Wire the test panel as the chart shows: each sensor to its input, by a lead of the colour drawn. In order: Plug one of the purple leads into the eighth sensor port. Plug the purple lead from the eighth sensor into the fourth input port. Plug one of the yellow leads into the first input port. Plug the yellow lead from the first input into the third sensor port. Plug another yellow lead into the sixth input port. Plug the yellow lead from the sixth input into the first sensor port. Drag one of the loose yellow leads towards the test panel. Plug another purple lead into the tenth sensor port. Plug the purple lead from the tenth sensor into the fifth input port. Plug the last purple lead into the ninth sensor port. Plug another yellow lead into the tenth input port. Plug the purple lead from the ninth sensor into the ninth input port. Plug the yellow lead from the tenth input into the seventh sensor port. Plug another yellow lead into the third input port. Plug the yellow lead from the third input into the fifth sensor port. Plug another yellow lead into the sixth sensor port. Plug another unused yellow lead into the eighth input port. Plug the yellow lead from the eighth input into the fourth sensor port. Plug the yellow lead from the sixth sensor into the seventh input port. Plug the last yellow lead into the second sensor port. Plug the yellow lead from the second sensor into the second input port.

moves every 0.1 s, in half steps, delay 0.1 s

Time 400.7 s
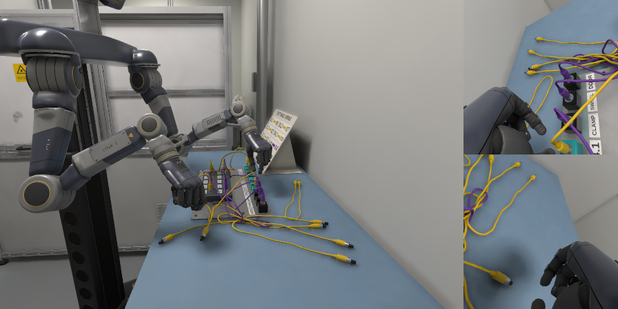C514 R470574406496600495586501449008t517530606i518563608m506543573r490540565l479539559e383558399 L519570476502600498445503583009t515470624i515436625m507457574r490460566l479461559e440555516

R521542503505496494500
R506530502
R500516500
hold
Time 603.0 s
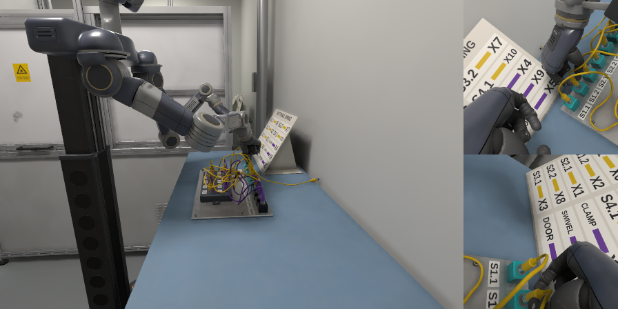C514 R515578533506600502544496590000t515537624i516559625m506545563r490543556l478542551e477527435 L490552564500600500407500537010t518470607i518435608m506457574r490459566l478461560e416557568

R496520496
R496524496
R497526495499500501500 L501500499
R498524496
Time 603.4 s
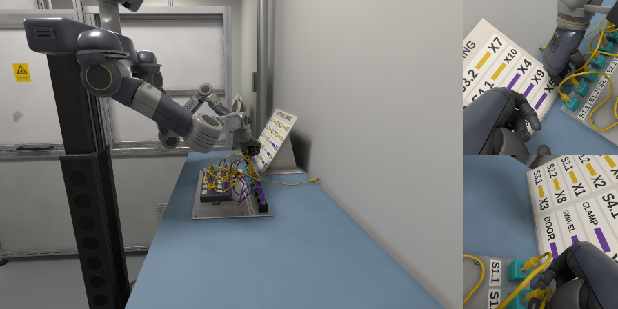C514 R515580533506600502544496590000t514537624i516559625m506545563r490543556l478542551e476528435 L490552564500600500407500537010t518470607i518435608m506457574r490459566l478461560e416557568

R498522496
R498524496
hold
hold
R498514496
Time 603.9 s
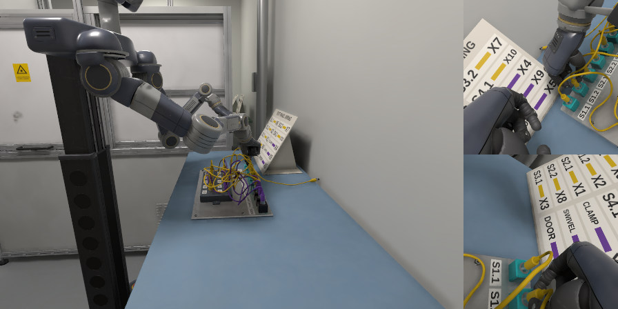C514 R515580533506600503544495590000t515537624i516559625m506545563r490543556l478542551e476528435 L490552564500600500407500537010t518470607i518435608m506457574r490459566l478461560e416557568

R497508497i504477490
R497506497t502517494i503483494m500500502r500499502l500499501
Rt501503498i500495498m500497505r500498506l501499503
Rt500494500i499504500m500500507r500497507l501497506
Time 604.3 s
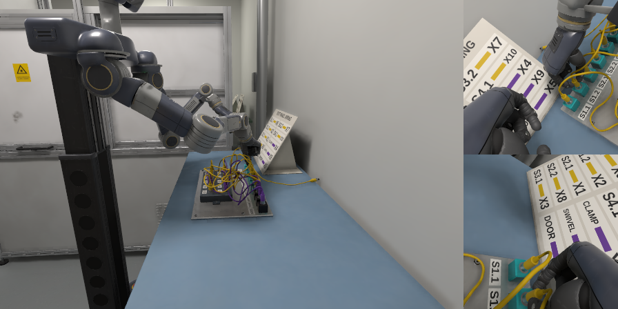C514 R515580533505600502544496590000t515537624i518559625m506545564r490543556l478542551e476528434 L490553564500600500407500537010t518470607i518435608m506457574r490459566l478461560e416557568

Rt500493501i499505501m500500505r500499507l501498507
Rt500493501i499505500m500500503
R497498497t500495501m500500502r500500502
R497486497i499500500m500500502r500500502
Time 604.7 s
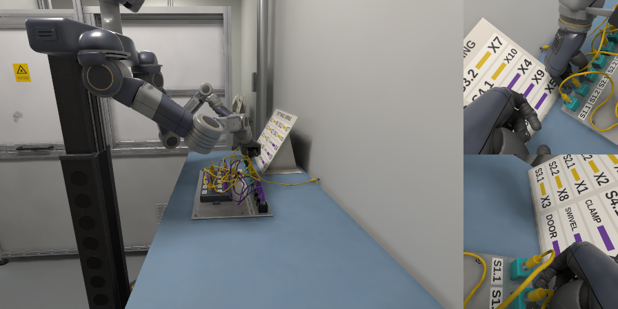C514 R515581533505600501544496590009t515530624i516564626m506544570r490540565l479539559e476528435 L490552564500600500407500537010t518470607i518435608m506457574r490459566l478461560e416557568

R497472497t500498500m500500502r500500501
R499452499m500500502e514476496
R498434496t500501500m500500502
R496416478t500502500
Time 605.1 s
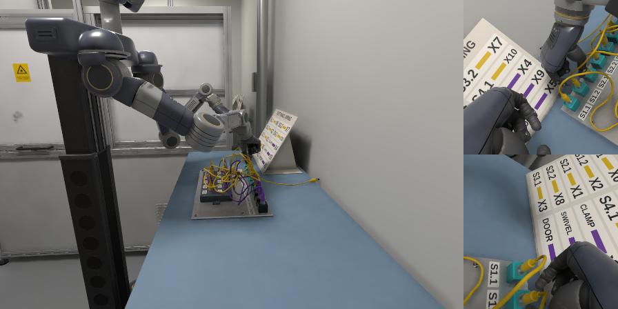C514 R514575533505600502544496590012t515527624i515565626m506543573r490540566l479539559e477526434 L490552564500600500407500537010t518470607i518435608m506457574r490459566l478461560e416557568

R490406454
R487414421500504503500e506474433
R484428395
R480444378499504504500
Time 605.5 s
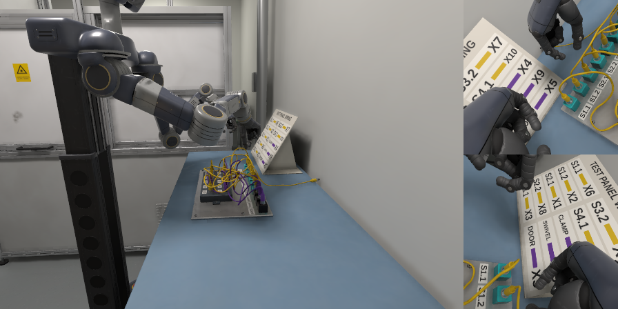C514 R513558527505600502544496589010t515529624i515564626m506543574r490540566l479539559e480520424 L490552564500600500407500537010t518470607i518435608m506457574r490459566l478461560e416557568

R478456374499506504500
R477466372497506503500e457500403
R478472371496506504500e449500404
R478478368498504506500e436506409
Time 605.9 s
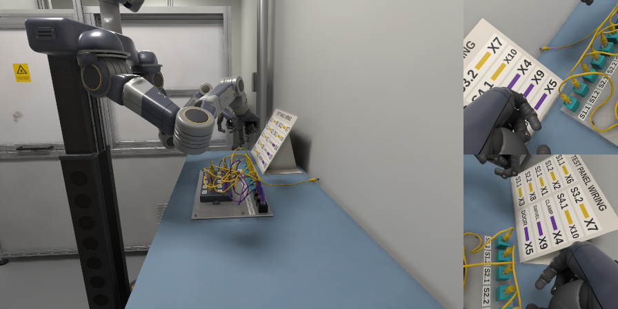C514 R509546497503600501549497587010t515529624i515564626m506543574r490540566l479539559e472520403 L490552564500600500407500537010t518470607i518435608m506457574r490459566l478461560e416557568

R476482367499504504500e425510415
R478486374499504504500e422508425
R480490386e427508441
R483492408e436508457
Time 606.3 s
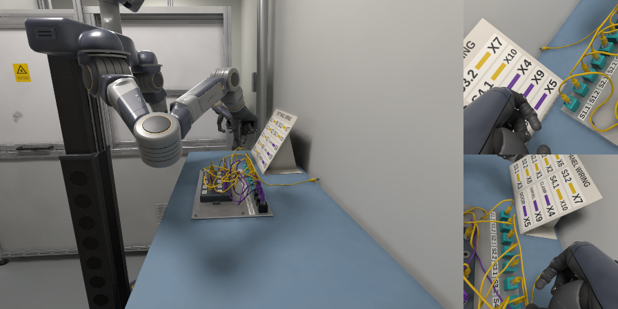C514 R504542468501600501552499585010t515529624i515564626m506543574r490540566l479539559e456522384 L490552564500600500407500537010t518470607i518435608m506457574r490459566l478461560e416557568

R486496426e449506471
R490498448
R494500468
R496500486
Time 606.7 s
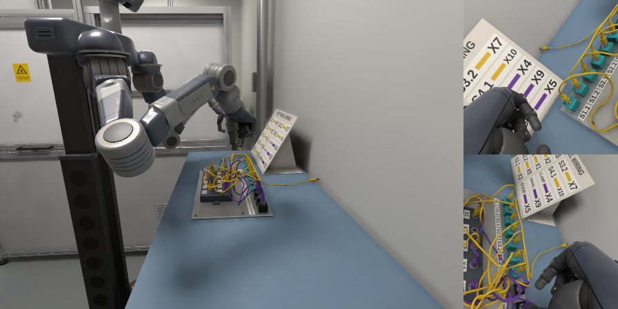C514 R502541453500600500552499585010t515529624i515564626m506543574r490540566l479539559e444524376 L490552564500600500407500537010t518470607i518435608m506457574r490459566l478461560e416557568

hold
hold
R497498500500502500500
L499500499t500499499i500501499
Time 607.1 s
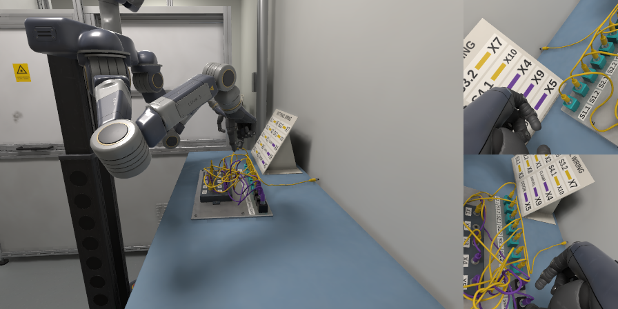C514 R501541450500600500552500585010t515529624i515564626m506543574r490540566l479539559e443524376 L490552564500600500407500537010t518470607i518435608m506457574r490459566l478461560e416557568

L509502490t500497498i500503498m500500499r500500499l501500499
L527506476503502500500t500499500i500501500m500499500r500501500
R500500500 L554512454504506498500t500497499i500503499m500500499r500500499
L578518433505510497500t501494498i501506498m500500497r500500497l500500498
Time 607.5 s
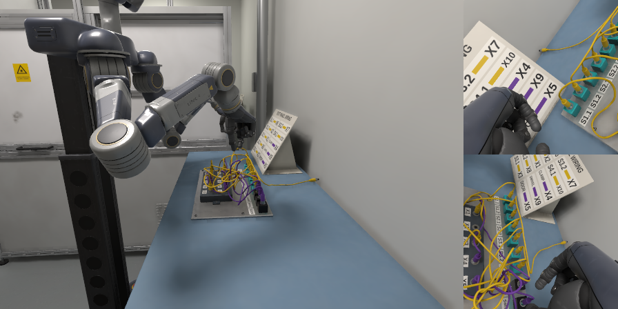C514 R501541450500600500553500585010t515529624i515564626m506543574r490540566l479539559e443524376 L495553560500600501408500538007t518469606i518437607m506456574r490460566l479461559e418557568

L591522421510512495500t501491496i502508496l500500497
L597526415511514494500t500502501i500498501m500500502r500500501l500500501
L599528412511516491500m500500502l500500502
L602530412511516491500t499506503m500500502e576466498
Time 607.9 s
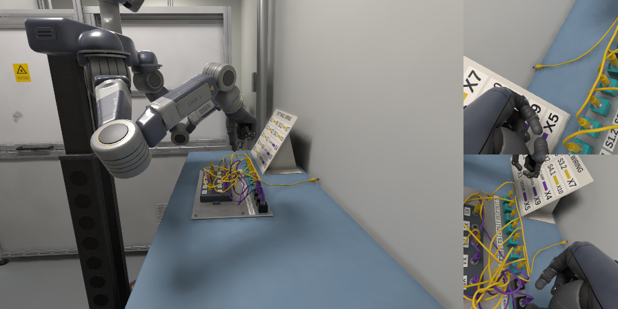C514 R501541450500600500553500585010t515529624i515564626m506543574r490540566l479539559e443524376 L516559543503600508412499547001t518465604i519441606m506457573r490460565l479461558e430553569

L601532413511516491500m500500501
L597534418509516492500
L595536416508516491500
L595538416508514491500
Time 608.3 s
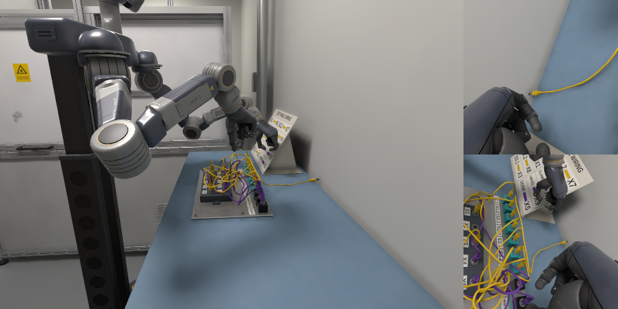C514 R501541450500600500553500585010t515529624i515564626m506543574r490540566l479539559e443524376 L538567524509598515418499558006t517468606i518437607m506457574r490460566l479461559e447545567

L591542421508514491500
L584546430505512491500
L565546445504508493500
L546542460
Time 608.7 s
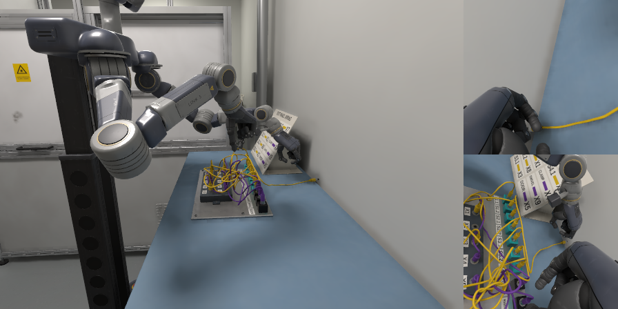C514 R501541450500600500553500585010t515529624i515564626m506543574r490540566l479539559e443524376 L558577507515597520424498565007t517468606i518437607m506457574r490460566l479461559e463535555

L527534479
L511526494498500496500
L501514501
hold
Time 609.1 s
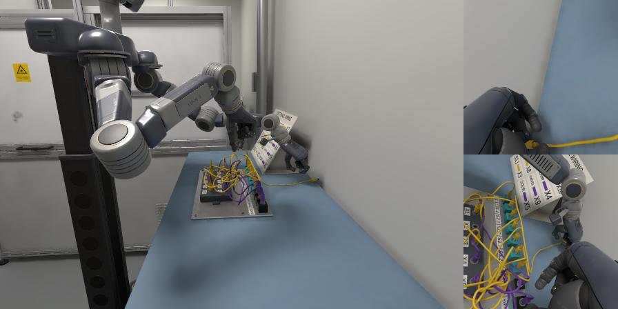C514 R501541449500600500553500585010t515529624i515564626m506543574r490540566l479539559e443525376 L564584503517597520425499566007t517468606i518437607m506457574r490460566l479461559e467532546

hold
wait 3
L497498503
hold
hold
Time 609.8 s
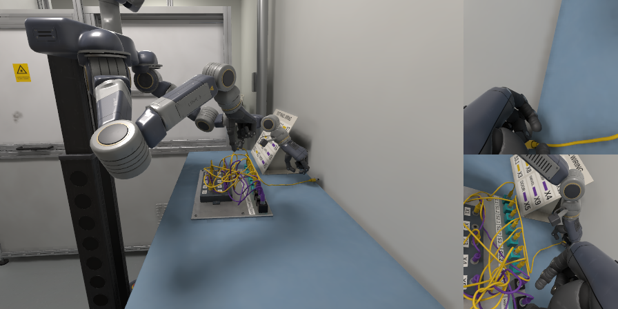C514 R501541450500600500553500585010t515529624i515564626m506543574r490540566l479539559e443525376 L564584503517597520425500566007t517468606i518437607m506457574r490460566l479461559e467532547

hold
L495510503
L493522507
L493534507
L496540504
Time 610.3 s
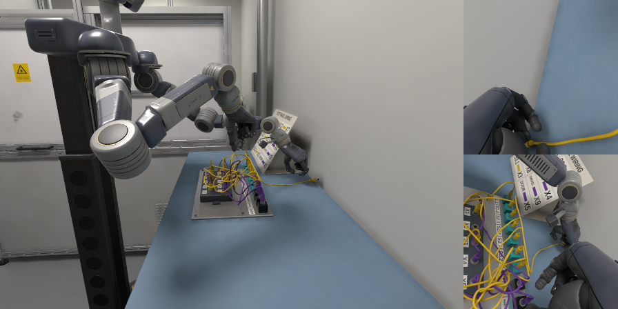C514 R501541450500600500553500585010t515529624i515564626m506543574r490540566l479539559e443525376 L563586504517597520425500566007t517468606i518437607m506457574r490460566l479461559e466533547

L497540500
L497534500
L497524500
L496514502
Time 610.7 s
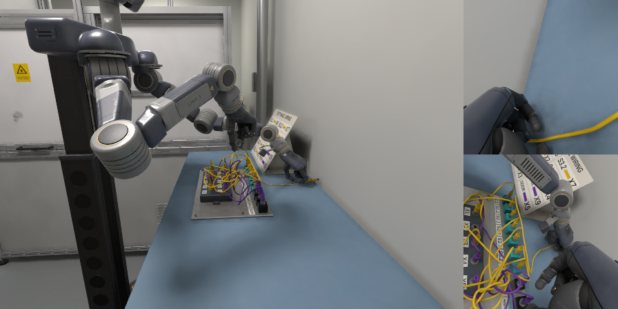C514 R501541450500600500553500585010t515529624i515564626m506543574r490540566l479539559e443525376 L563595504517597520425500566007t517468606i518437607m506457574r490460566l479461559e466534544

L497506503
hold
Li499500501
hold
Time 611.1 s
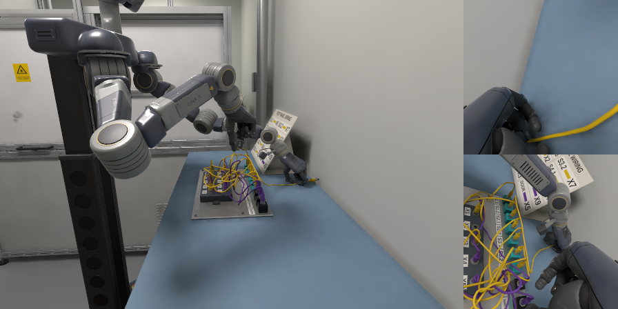C514 R501541450500600500553500585010t515529624i515564626m506543574r490540566l479539559e443525376 L563597504517597519425500566006t517468606i518438607m506457574r490460566l479461559e466534543

Lt500496500i500503501
Lt500495500i500504501
L495504503i500504501
L495504503i500504500
Lt500499500i500504500
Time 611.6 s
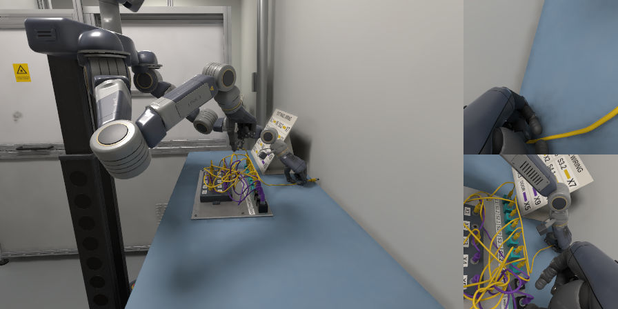C514 R501541450500600500553500585010t515529624i515564626m506543574r490540566l479539559e443525376 L563597504518597519425501566000t517464606i518442607m506457574r490460566l479461559e466534543

Lt500499500i500504501
Lt500498500i500504501
Lt500497500i500504500
Lt500496500i500504500
Lt500496500i500504500
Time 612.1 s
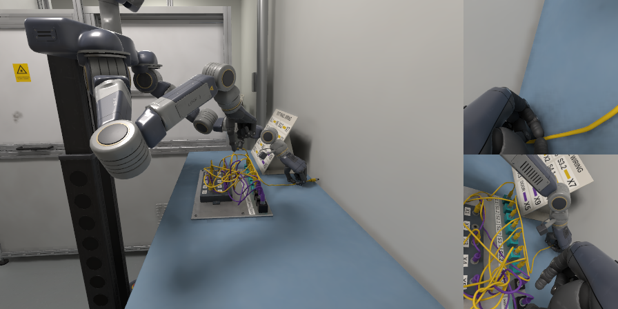C514 R501541450500600500553500585010t515529624i515564626m506543574r490540566l479539559e443525376 L564597504518597519425501566000t517461606i519447607m506457574r490460566l479461559e466534543

Lt500496500
Lt500498500i500502500
Lt501497498i501503498m500500499
Lt501494496i501506496m500500497r500500497l500500498
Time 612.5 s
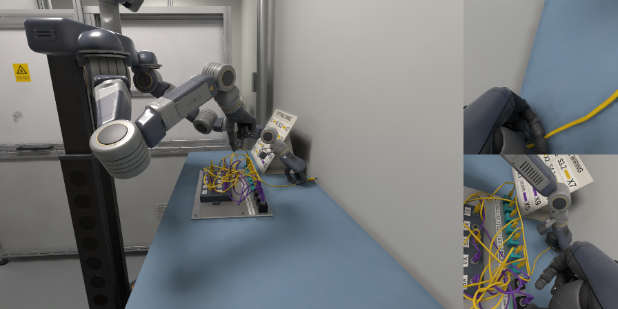C514 R501541450500600500553500585010t515529624i515564626m506543574r490540566l479539559e443525376 L563597504518597519425501566000t517460607i519447608m506457574r490460566l479461559e466534543

Lt501491494i502509495l501500497
Lt501491495m500500497r500500497
Li502508496m500500497r500500497l501499497
Lm500500497
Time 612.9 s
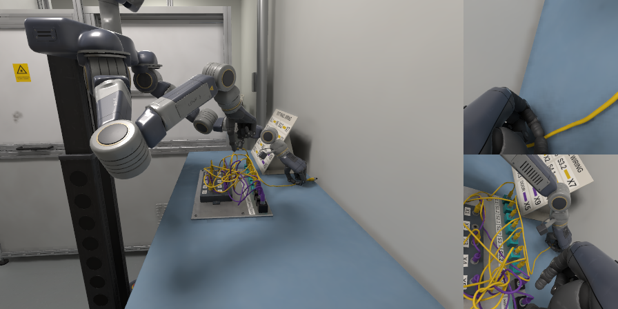C514 R501541450500600500553500585010t515529624i515564626m506543574r490540566l479539559e443525376 L563597504518597519425501566000t518460607i519448608m506457571r490460563l479461556e466534543

Lm500500497r500500497l500500498
L486504498m500500497r500499497l500500498
L478500494i497507496m500500497l500500498
L477498493m500500497r500499497l500499498
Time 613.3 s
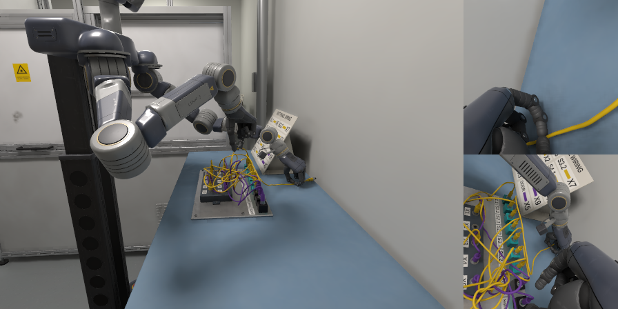C514 R501541450500600500553500585010t515529624i515564626m506543574r490540566l479539559e443525376 L562596503518597519425501566000t520461607i523448608m506457567r490459559l479460553e465534544

L478496494
L475492492t501492496i501507496m500499498r500499498l500499499e492508512
L474492490t501495497i501505497l500499499e492508512
L472496489r499499500l500499500
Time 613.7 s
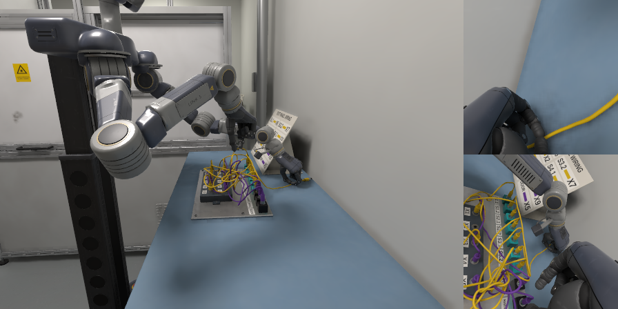C514 R501541450500600500553500585010t515529624i515564626m506543574r490540566l479539559e443524376 L558596501517597520425500566000t517460607i519448608m507456564r490458556l478459552e463537546

L472496486m500500501
L471496488r500500501
L472494489l501501501
L471498488m500500501r500500501
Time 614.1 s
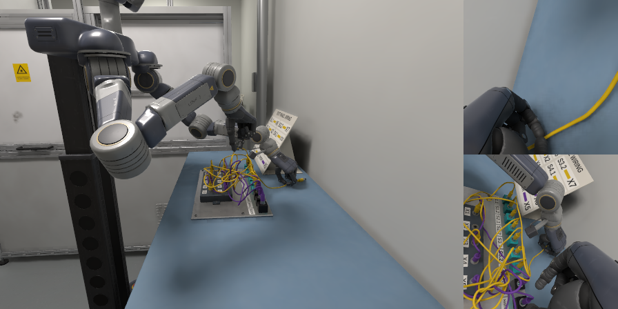C514 R501541450500600500553500585010t515529624i515564626m506543574r490540566l479539559e443524376 L552595498517597520425500566000t517461607i519448608m507456564r490458557l478458552e459541548

L472502486
L471506488
L471504488
L471504488
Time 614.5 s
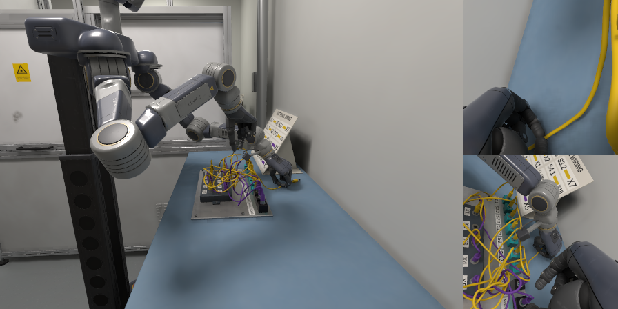C514 R501541450500600500553500585010t515529624i515564626m506543574r490540566l479539559e443524376 L546596495517597519425500566000t517461607i519448608m507456565r490458558l479459552e456544549

L471502488
L469504486
L472504486t501495497i501504497
L483502493t500499498i500500498m500500502r500500502l500500501
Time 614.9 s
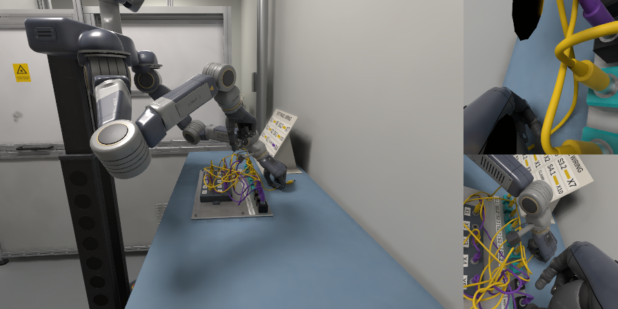C514 R501541450500600500553500585010t515529624i515564626m506543574r490540566l479539559e443524376 L540597492518597519425500566000t517461607i519448608m507456565r490458558l479459553e452547549

Lt500506500i499492500m500502504r500501505
Lt500512501i498487500m500500505r500501503l500500504
Lt500511500i498487501m500500504r500500502l500501503
Lt500509500i499490500r500500502
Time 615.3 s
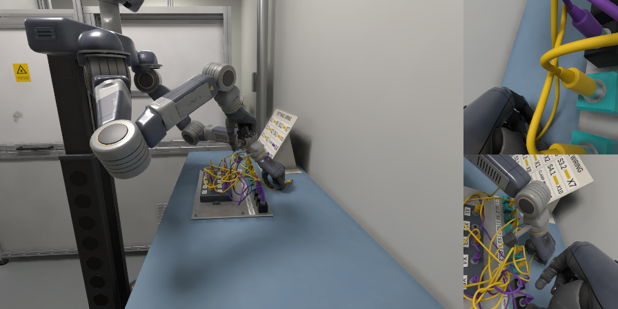C514 R501541450500600500553500585010t515529624i515564626m506543574r490540566l479539559e443524376 L539597491517597519425500566006t517468607i518438608m507457569r490459562l478460555e451548549

L496500502t500506500i499494500m500500504l500500502
Lt500502500r500500502l500500502
L499498501t500499500r500500502
L499492501
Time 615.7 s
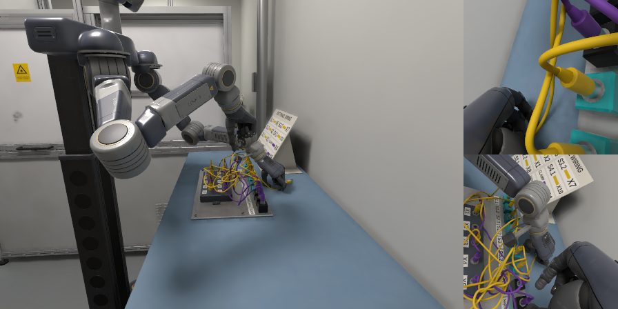C514 R501541450500600500553500585010t515529624i515564626m506543574r490540566l479539559e443524376 L539597491517597519425500566016t517474606i517431607m507457574r490459564l478460558e451548549

L499482501i500500501l501500501
L503468505i500503500r500501501
L512458511
L530456521l500501501
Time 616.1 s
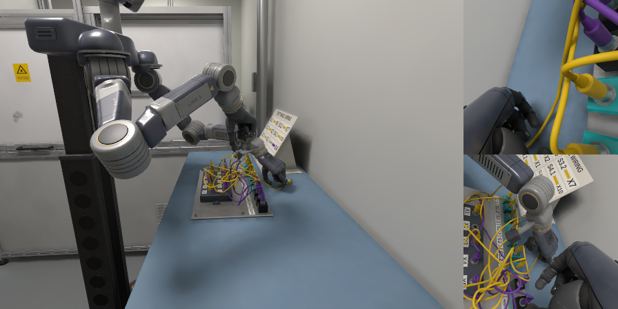C514 R501541450500600500553500585010t515529624i515564626m506543574r490540566l479539559e443524376 L540592492517597519425500566014t517473606i517432608m507456574r490459566l479460559e451548549

L547460531i500501500
L558466538e542460507
L556474536
L543486530
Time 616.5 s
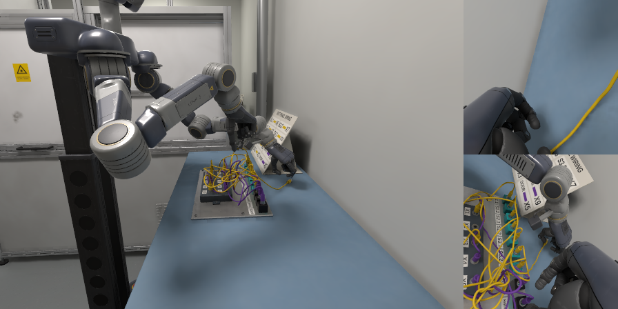C514 R501541450500600500553500585010t515529624i515564626m506543574r490540566l479539559e443524376 L551584498517597520425500566013t517473606i517433608m507456574r490460566l478461560e458541551

L525494520
L510496509
hold
hold
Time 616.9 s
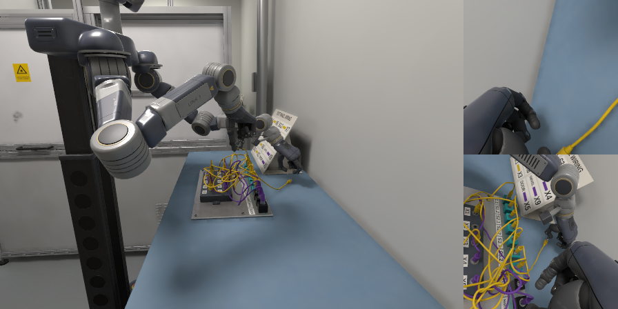C514 R501541450500600500553500585010t515529624i515564626m506543574r490540566l479539559e443524376 L556583502517597519425500566013t517473606i517433608m507456574r490460566l478461560e462537550

hold
hold
L501500514500496500500t500499500
L504500525500492500500t500498499i500503499l501500499
L506500529500490500500t500498500i500502500l501500500
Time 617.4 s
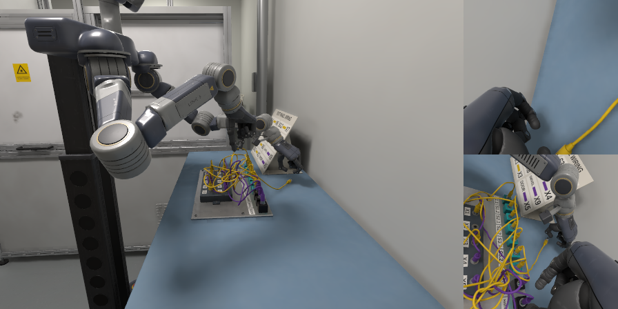C514 R501541450500600500553500585010t515529624i515564626m506543574r490540566l479539559e443524376 L556583504517597520424500564013t517472606i517433608m507456574r490460566l478461560e462537551

L506500529500490500500t500498499i500503499l500500499
L506510524500492500500t500499500i500501500l500500501
L502522515500494500500t500499499i500502499l500500499
L499534507t500501501i500500501l500500501
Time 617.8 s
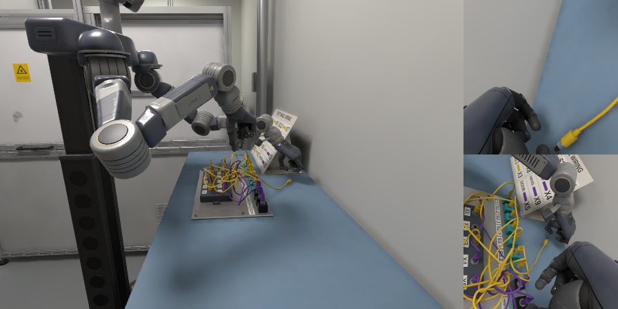C514 R501541450500600500553500585010t515529624i515564626m506543574r490540566l479539559e443524376 L558585509515597521419500559009t517470606i518436607m507456574r490460566l479461560e462537552

L497542503
L499540501
L499534501
L497524500
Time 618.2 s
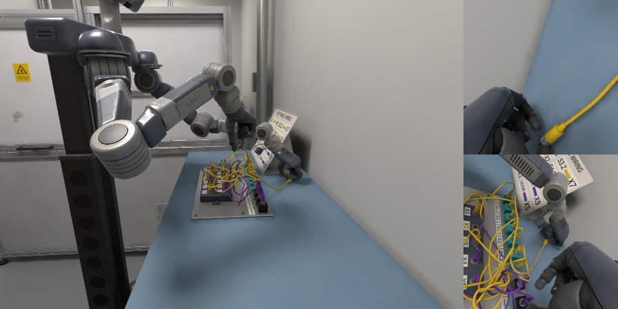C514 R501541450500600500553500585010t515529624i515564626m506543574r490540566l479539559e443524376 L558594510515597521419500559010t517471606i518436608m507456574r490460566l478461560e461539550

L496514502
L496506502
L496504502
L496506502
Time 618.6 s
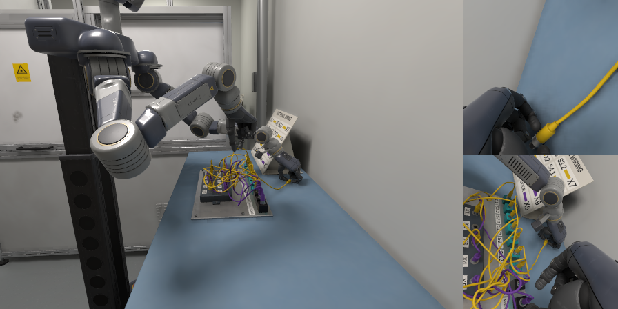C514 R501541450500600500553500585010t515529624i515564626m506543574r490540566l479539559e443524376 L558597509515597521419500559010t517471607i518436608m507456574r490460566l478461560e461539549

L497508503i500499500
hold
L496506502
Lt500496500i500503501
L496506502t500495500i500504501
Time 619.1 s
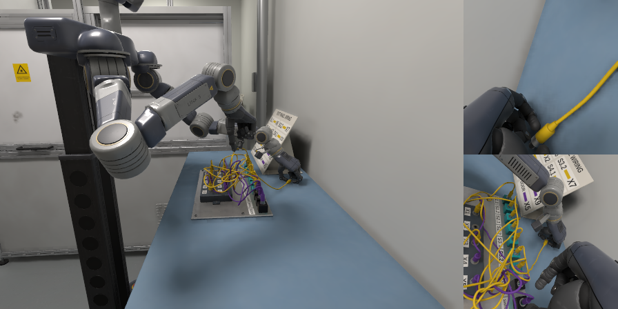C514 R501541450500600500553500585010t515529624i515564626m506543574r490540566l479539559e443524376 L558597509516597521419500559010t517471606i518436607m507456574r490460566l478461560e461539549

hold
Li500504501
Li500504501
Lt501502499i500501500l500500499
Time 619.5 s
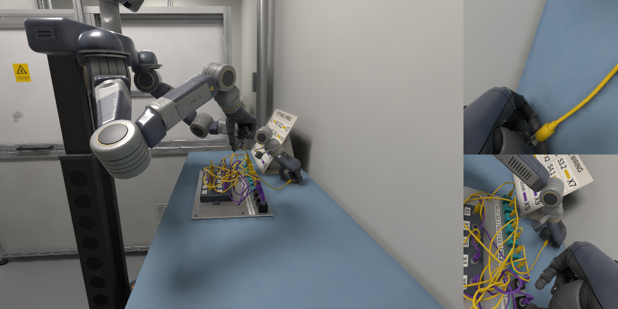C514 R501541450500600500553500585010t515529624i515564626m506543574r490540566l479539559e443525376 L559597509516597521419501559004t517466606i518439607m507456574r490460566l478461560e461539549

Lt501498498i501502499m500500498r500500498l501500498
Lt501495497i501504498m500500497r500500497l501500497
Lt501494497i501505498m500500497r500500497
Lt501494498i501506498m500500497r500500497l501500497
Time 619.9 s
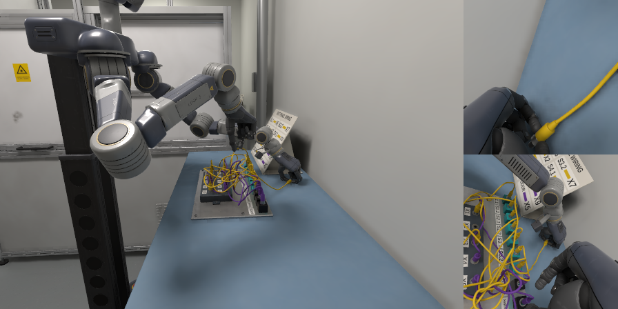C514 R501541450500600500553500585010t515529624i515564626m506543574r490540566l479539559e443525376 L559597509516597521419501559003t518466605i519441606m507456572r490460564l479461558e461539549

Lm500500497r500500497
Lt500495499m500500497r500500497l501499498
Lt500494498i501506498m500500497r500500497l500500498
L495498503m500500497l500500498
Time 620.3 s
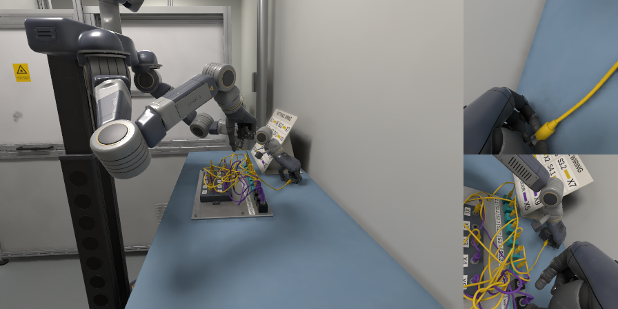C514 R501541450500600500553500585010t515529624i515564626m506543574r490540566l479539559e443524376 L559597509516597521419501559002t518465605i519441606m507456568r490460560l479461555e461539549

L495490503i501507498m500500497r500499497l500500498
L496478502
L499466501t500496499i500505499m500499498l500499499
L499462501t500498499i500503499r499499499
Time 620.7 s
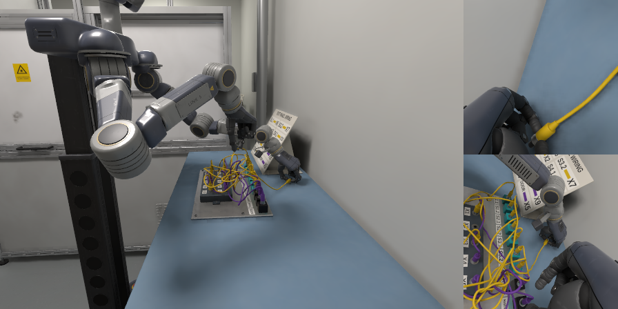C514 R501541450500600500553500585010t515529624i515564626m506543574r490540566l479539559e443525376 L558595510515597521419500559001t518465606i519441607m507456565r490459557l479461553e461539550

L497464500m500499500r499498500l500499500
L497478500l500499500
Lm500500501
hold
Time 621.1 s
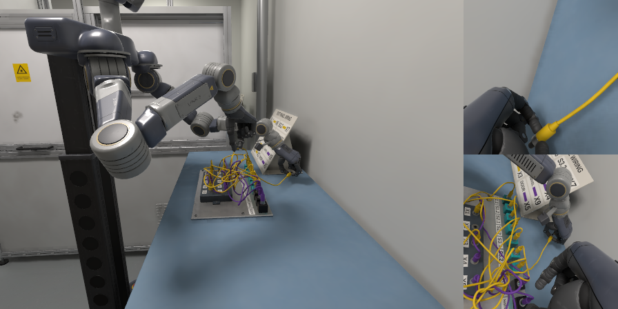C514 R501541450500600500553500585010t515529624i515564626m506543574r490540566l479539559e443524376 L558589509515597521419500559003t517466606i518441608m507455564r490458557l478459552e461538551

hold
R496490510499498499500t500498500i500502500 L496484502t501496499i501504498m500500501r500500501
R499480523498496496500 L492468503497500500500t501495498i501505497m499500500r501500500
R500476545496486489500t500499500 L482452505487498502500m500500499r500500499e496498523
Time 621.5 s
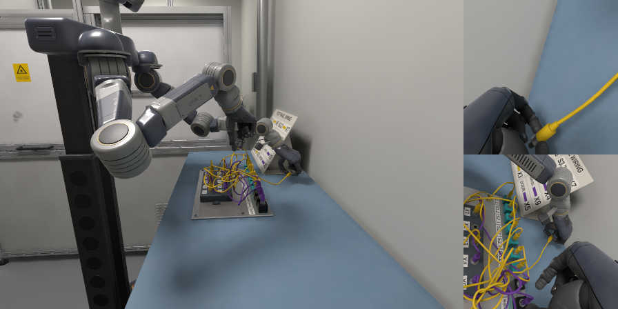C514 R501540450500600500552500585011t515528624i515565626m506543574r490540566l479539559e443524376 L558587509515597521419500559003t517466606i518441608m507455565r490457557l478459552e461538551

R500478567495476482500 L469442508476498506500t500494498i501506497l500499499
R498484581494468473500 L457440513458496508500t500493497i501507497m500500499
R497488588497462468500e547488528 L447446515444494509500t501492496i502508496r500499499
R498492589499458467500e543494533 L442454518438494509500t501490495i502509495m500500499
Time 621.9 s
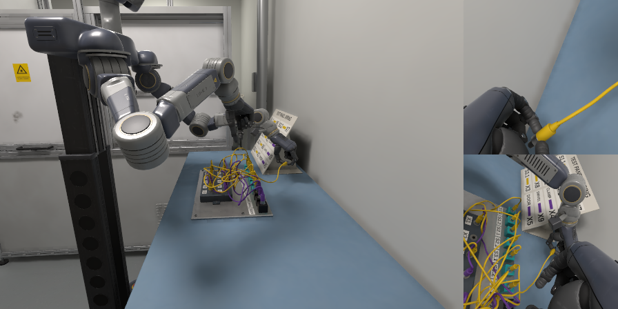C514 R502536463514599498537497593012t515527624i515566626m506543574r490540566l479539559e453521380 L552576510511599503418508556002t517466606i518442607m506455564r490458557l478458551e457541557

R498496587501458466500e536506535 L440460516435496510500t502489495i502510494
R501500584505460467500 L437468514434496508500t502488494i502512493
R502504582507460468500 L434472514435494507500t502487494i502513493
R502508582508460470500 L431476514437494505500
